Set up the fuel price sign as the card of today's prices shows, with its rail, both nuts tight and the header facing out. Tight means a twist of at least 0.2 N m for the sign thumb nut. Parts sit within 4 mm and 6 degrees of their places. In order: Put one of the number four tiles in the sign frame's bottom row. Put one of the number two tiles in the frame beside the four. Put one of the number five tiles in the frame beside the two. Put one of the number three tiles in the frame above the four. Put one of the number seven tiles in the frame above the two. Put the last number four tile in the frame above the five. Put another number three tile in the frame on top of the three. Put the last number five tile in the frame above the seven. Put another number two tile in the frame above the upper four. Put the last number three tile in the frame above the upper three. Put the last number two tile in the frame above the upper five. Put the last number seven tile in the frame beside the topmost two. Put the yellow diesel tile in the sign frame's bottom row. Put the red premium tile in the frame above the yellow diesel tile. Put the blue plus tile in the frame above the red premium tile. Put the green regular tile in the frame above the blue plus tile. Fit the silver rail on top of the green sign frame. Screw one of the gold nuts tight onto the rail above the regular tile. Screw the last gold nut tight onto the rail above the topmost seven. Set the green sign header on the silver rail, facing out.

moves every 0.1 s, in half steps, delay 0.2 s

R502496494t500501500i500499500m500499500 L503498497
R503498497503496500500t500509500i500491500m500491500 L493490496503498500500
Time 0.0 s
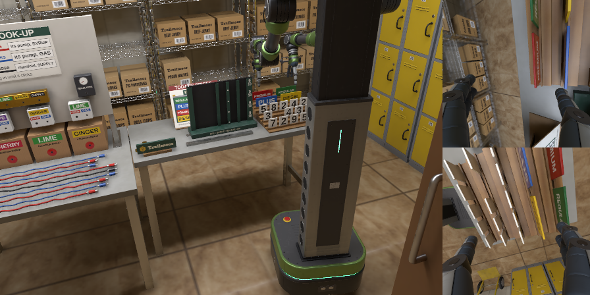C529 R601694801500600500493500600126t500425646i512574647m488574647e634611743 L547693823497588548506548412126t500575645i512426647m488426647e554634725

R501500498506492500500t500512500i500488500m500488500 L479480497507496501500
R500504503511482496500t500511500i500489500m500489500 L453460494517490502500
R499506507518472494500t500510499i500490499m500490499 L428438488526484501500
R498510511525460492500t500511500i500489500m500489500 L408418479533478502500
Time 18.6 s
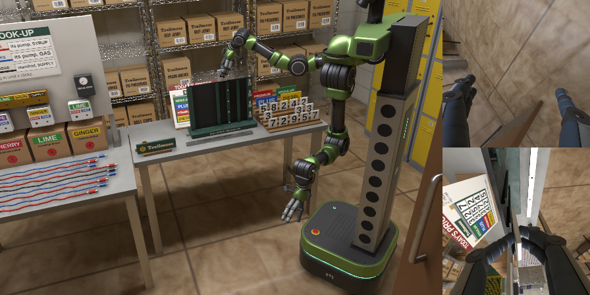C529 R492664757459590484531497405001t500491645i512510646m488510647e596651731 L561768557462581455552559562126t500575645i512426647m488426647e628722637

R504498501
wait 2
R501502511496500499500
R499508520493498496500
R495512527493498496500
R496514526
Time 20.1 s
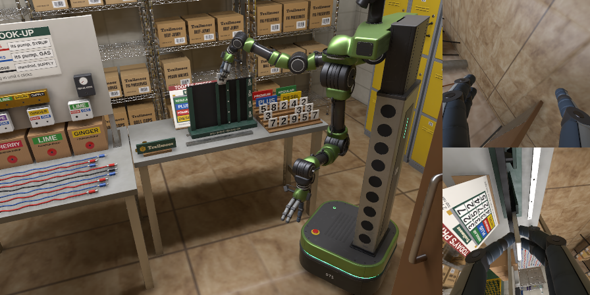C529 R490671762461590480532493405001t500491645i512510646m488510647e596648734 L561768557462581455552559562126t500575645i512426647m488426647e628722637

hold
hold
hold
R504496501t500504499i500496499m500496499
R504492501t500501500i500499500m500499500
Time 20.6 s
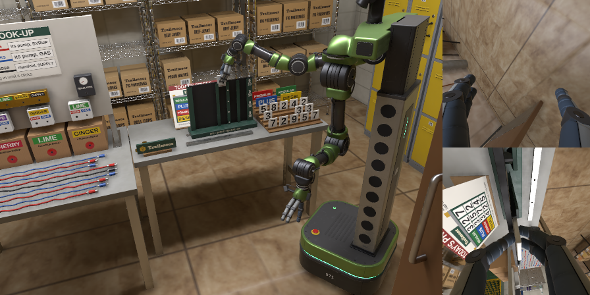C529 R490673761461590480532493405001t500491645i512510646m488510647e597650734 L561768557462581455552559562126t500575645i512426647m488426647e628722637

Rt500499500i500502500m500502500
R503492500t500497500i500503500m500503500
R504492498t500496499i500504499m500504499
R504490498t500493500i500506500m500506500
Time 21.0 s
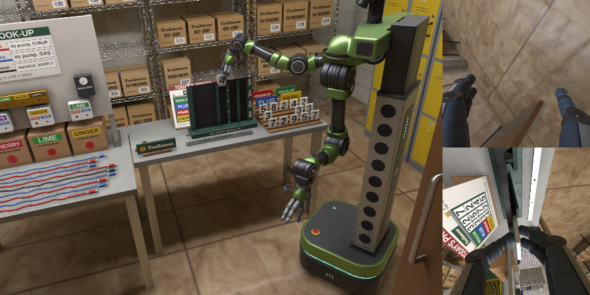C529 R490673762461590480532493405004t500490646i512511647m488511647e596650734 L561768557462581455552559562126t500575645i512426647m488426647e628722637

R506476500t500494500i500504500m500504500
R508460499
R538452493501502496500i500501500
R574456482502502491500
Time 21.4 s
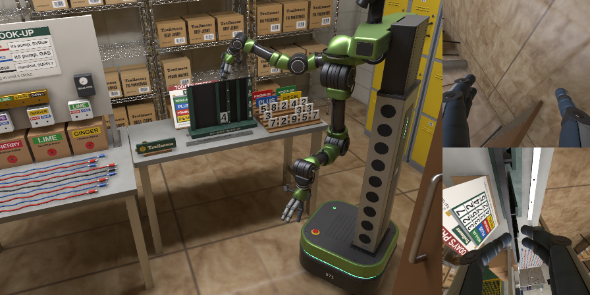C529 R490671761461590480531493405016t500483646i512516647m488516647e596649734 L561768557462581455552559562126t500575645i512426647m488426647e628722637

R614484472503504490500
R639516464502504491500
R652544462501502493500
R655558461
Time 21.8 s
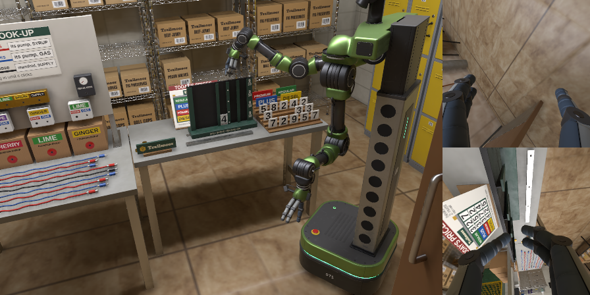C529 R502665759464591482530493405017t500482646i512517647m488517647e598655733 L561768557462581455552559562126t500575645i512426647m488426647e628722637

R655568464
R652576470500500500500
R651586477500498503500
R646594486502498507500
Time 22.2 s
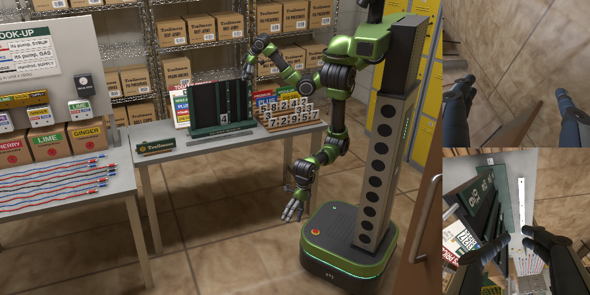C529 R526674753465592483529493405017t500482646i512517647m488517647e608680730 L561768557462581455552559562126t500575645i512426647m488426647e628722637

R641604495503496508500
R635610503503498508500
R630614509502498507500
R624616512500498506500
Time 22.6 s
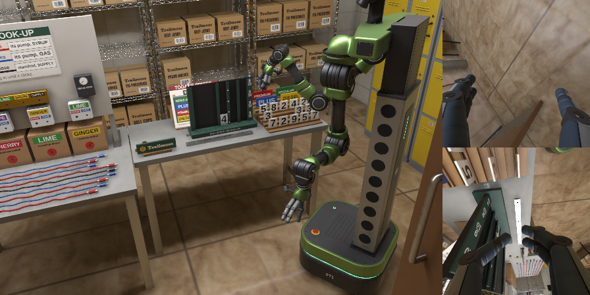C529 R548689751461591484530496405017t500482646i512517647m488517647e626701727 L562768557462581455552559562126t500575645i512426647m488426647e628722637

R620620511
R614622511
R601624508497500497500
R583618505
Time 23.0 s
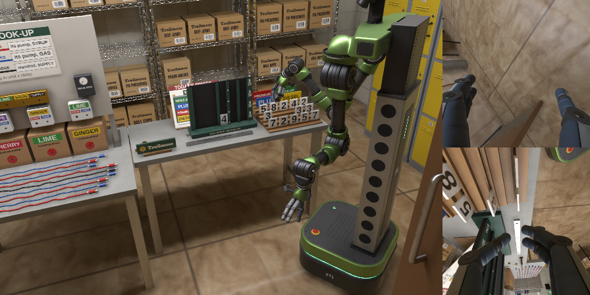C529 R568709754458589484531498405017t500482646i512517647m488517647e651717723 L562767557462581455552559562126t500575645i512426647m488426647e628722637

R557602501
R534578500
R516548500
hold
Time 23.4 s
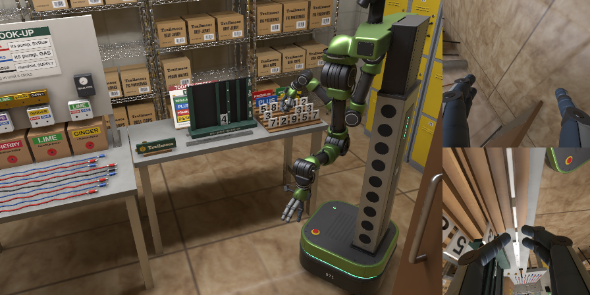C529 R581727755459590483531496405017t500482646i512517647m488517647e672723716 L562767557462581455552559562126t500575645i512426647m488426647e628722637

R503506500
hold
hold
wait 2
R501500498
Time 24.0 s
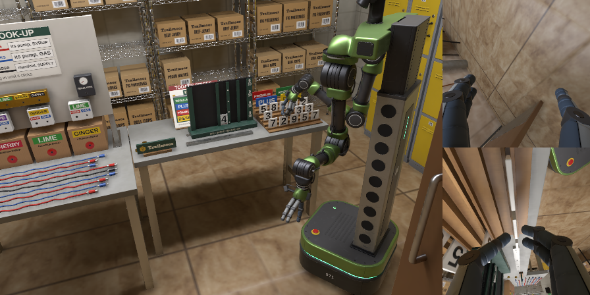C529 R582732755459590483531496405017t500482646i512517647m488517647e677724713 L562768557462581455552559562126t500575645i512426647m488426647e628722637

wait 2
R501514498498500499500
R498530499
R498546499
R501550498t500505500i500496500m500495500
R503542500i500495500
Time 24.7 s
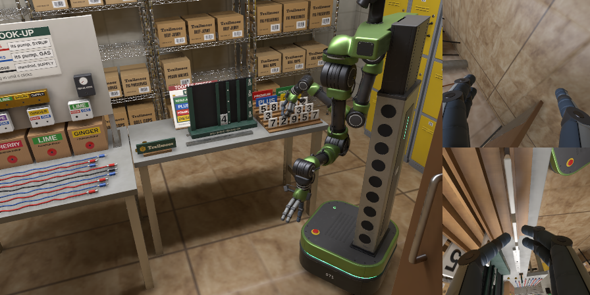C529 R581734755460590482531495405017t500482646i512517647m488517647e677724713 L562768557462581455552559562126t500575645i512426647m488426647e628722637

R503530500t500505500i500495500m500495500
Rt500505500i500495500m500494500
Rt500505500i500495500m500494500
Rt500505500i500495500m500494500
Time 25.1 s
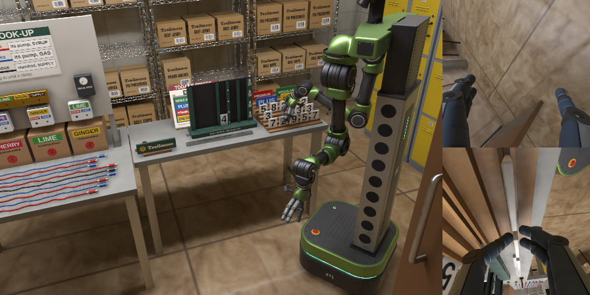C529 R581741755460590482531495405008t500487646i512512647m488512647e680724712 L562767557462581455552559562126t500575645i512426647m488426647e628722637

Rt500501500i500495500m500499500
Rt500504498i500498499m500497498
Rt500507496i500496497m500494497
R501490498t500511495i500494496m500492496
R501472498t500509496
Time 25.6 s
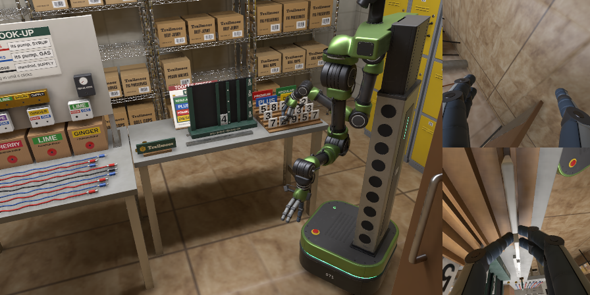C529 R582741755460590482531495405003t500489646i512509647m488509647e680724712 L562767557462581455552559562126t500575645i512426647m488426647e628722637

R500444506503502500500i500494498
R496414517507504498500
R490392539514508496500
R485378564522512495500
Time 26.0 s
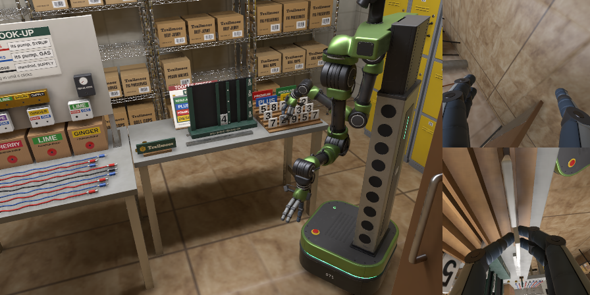C529 R581738755460590482531495405001t500490645i512509646m488509647e679724712 L562767557462581455552559562126t500575645i512426647m488426647e628722637

R479372582528518495500
R477368588530520496500
R471364583528522498500
R466358571527522499500
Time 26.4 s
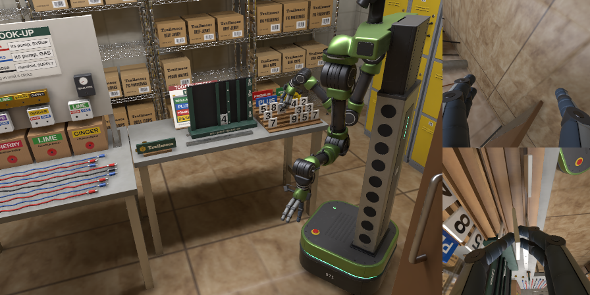C529 R579720763461592494525504403001t500490645i512509647m488508647e667722718 L562768557462581455552559562126t500575645i512426647m488426647e628722637

R454358545520520501500
R436362513513512506500
R416378478502502510500
R400398448494492510500
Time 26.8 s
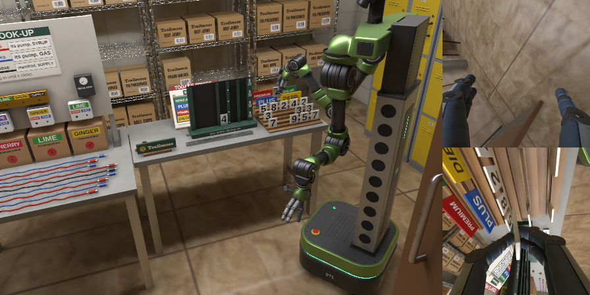C529 R572695777462591514513520403001t500490645i512509647m488508647e643712728 L562767557462581455552559562126t500575645i512426647m488426647e628722637

R388420428487486510500
R380436415482480508500
R373444420479478506500
R367446428478478505500
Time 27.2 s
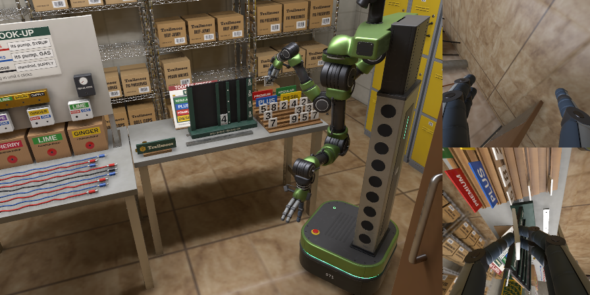C529 R558680770458590511514518403001t500490645i512509647m488508647e631704729 L562768557462581455552559562126t500575645i512426647m488426647e628722637

R360446448479480500500
R354444470480484499500
R358446497483488496500
R365454522485492495500
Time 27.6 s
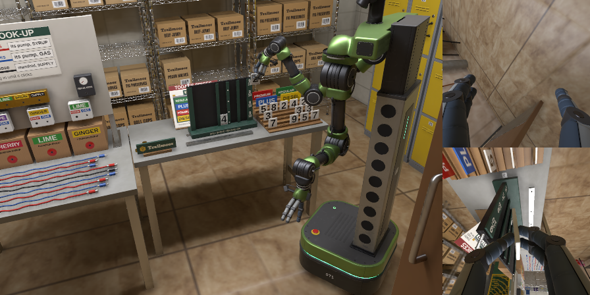C529 R537672757456590495525507403001t500490645i512509647m488508647e616691729 L561768557462581455552559562126t500575645i512426647m488426647e628722637

R388468535
R415484540
R449496532499500502500
R476500522
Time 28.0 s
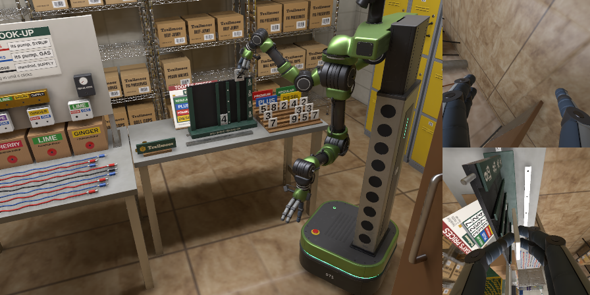C529 R512664758460590485531497405001t500490645i512509647m488508647e602668733 L561768557462581455552559562126t500575645i512426647m488426647e628722637

R492500512
hold
hold
hold
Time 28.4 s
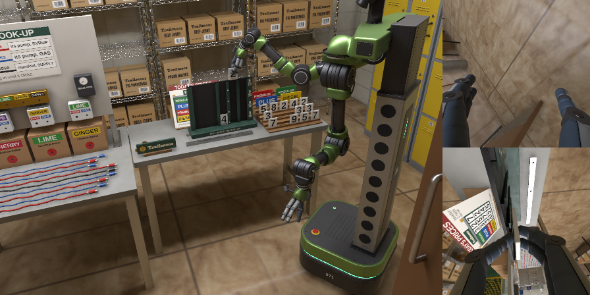C529 R507664761460590484531497405001t500490645i512509647m488508647e601665734 L561768557462581455552559562126t500575645i512426647m488426647e628722637

Ri500493497m500493498
hold
R504498501
hold
R504498501
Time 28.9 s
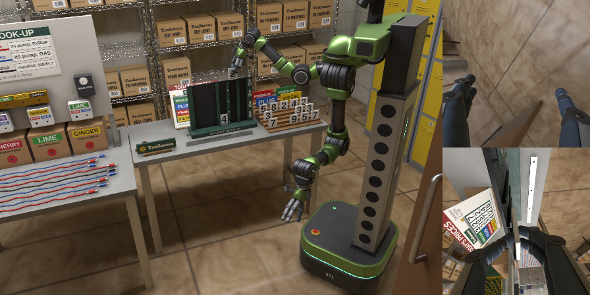C529 R507664762459590484531497405001t500490645i512509646m488509647e601665734 L561768557462581455552559562126t500575645i512426647m488426647e628722637

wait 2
R503502508499496502500
R501508517497494503500
R499512523
R498514524499496502500
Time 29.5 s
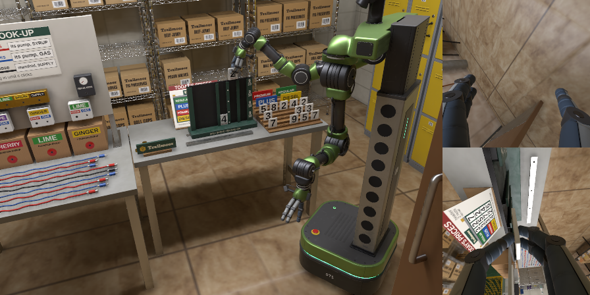C529 R507664762459590484531497405001t500490645i512509646m488509647e601665734 L561768557462581455552559562126t500575645i512426647m488426647e628722637

R497512519
R500512513
R502520504
R503528500
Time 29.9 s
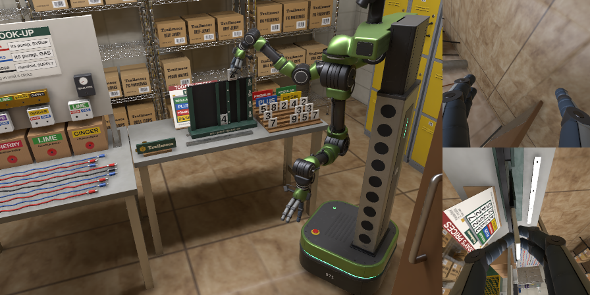C529 R506666766459590482534497406001t500490645i512509646m488509647e602665736 L561768557462581455552559562126t500575645i512426647m488426647e628722637

R504532498
R504532498
R504524498
hold
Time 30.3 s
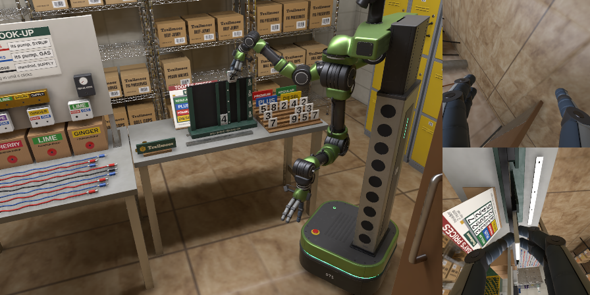C529 R506670766459589482534497406001t500490645i512509646m488508647e603668736 L561768557462581455552559562126t500575645i512426647m488426647e628722637

hold
hold
hold
R504496501t500504499i500497499m500496499
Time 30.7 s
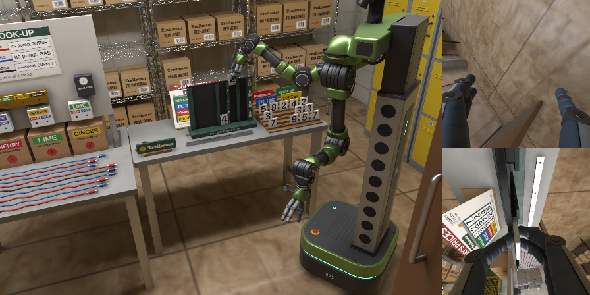C529 R506674766459589482534497406001t500490645i512509646m488508647e604670736 L561768557462581455552559562126t500575645i512426647m488426647e628722637

R504492501t500501500i500499500m500499500
Rt500498500i500502500m500501500
R503492500t500497500i500503500m500503500
R503492500t500496499i500504499m500504499
R503490500t500494500i500507500m500508500
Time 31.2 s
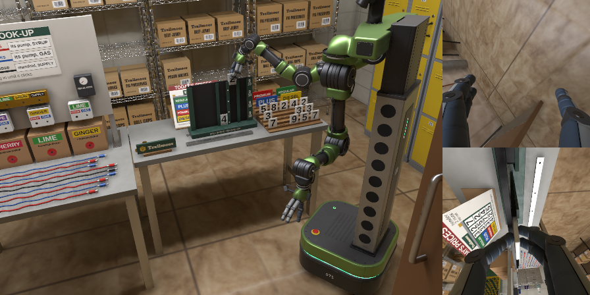C529 R506673766459589482534497406004t500489646i512510647m488509648e604669736 L561768557462581455552559562126t500575645i512426647m488426647e628722637

R503476500t500495500i500505500m500506500
R508462497m500504500
R534462476500498500500
R565476455503496500500
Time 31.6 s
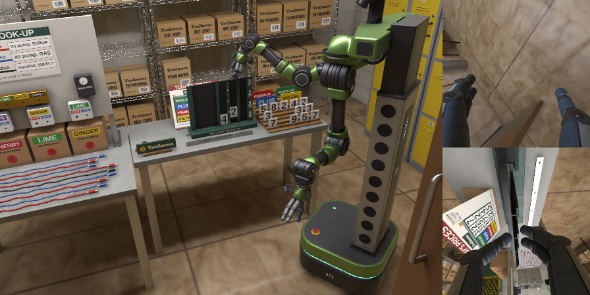C529 R506672766459590482534497406015t500483646i512516646m488516647e603668736 L561768557462581455552559562126t500575645i512426647m488426647e628722637

R600510439503492500500
R621540436503492500500
R636566443500492500500
R643578454499492502500
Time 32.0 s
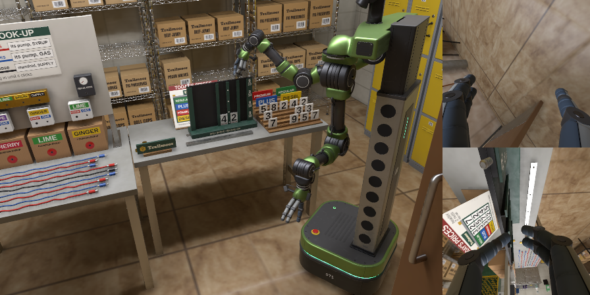C529 R516668759459590483536498407017t500482646i512517647m488517647e608678733 L561768557462581455552559562126t500575645i512426647m488426647e628722637

R645582469497494503500
R648586485497496503500
R648588500496498505500
R648588511498498506500
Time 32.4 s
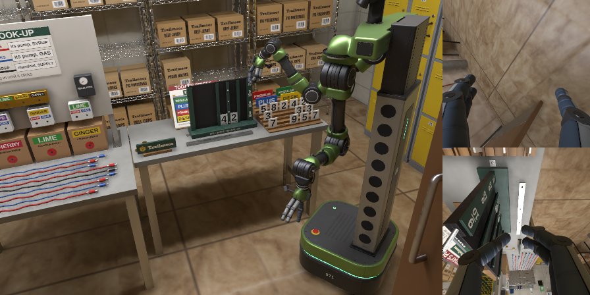C529 R535679753458589481539499408018t500482646i512517647m488517647e619694730 L561768557462581455552559562126t500575645i512426647m488426647e628722637

R648586521496500507500
R648584527
R647582531497504503500
R644582532497504500500
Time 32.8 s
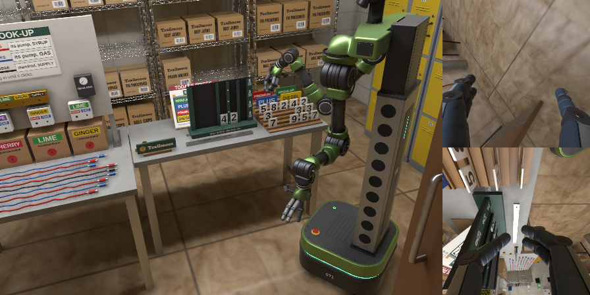C529 R558693754455587480540499408018t500482646i512517647m488517647e641711728 L562768557462581455552559562126t500575645i512426647m488426647e628722637

R646580530497506497500
R645580527498508496500
R645580524499508492500
R643582520501508490500
